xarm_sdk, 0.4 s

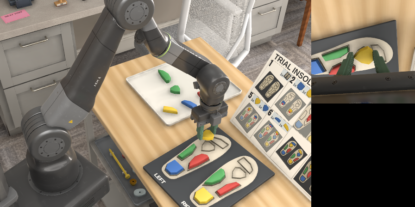R 491 -258 68, 0 1 -100, 94 -34 -1, 42. Base. Camera -363 -772 1102, 56 48 -68, 66 -75 1
arm.set_servo_cartesian([490.7, -257.7, 67.7, -179.7, -0.2, 70.1])
arm.set_gripper_position(323)
base.move(0.0, 0.0, 0.0)

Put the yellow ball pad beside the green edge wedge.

arm.set_servo_cartesian([479.5, -273.7, 55.7, -179.8, -0.2, 79.2])
arm.set_gripper_position(247)
base.move(0.3, 0.1, 0.0)
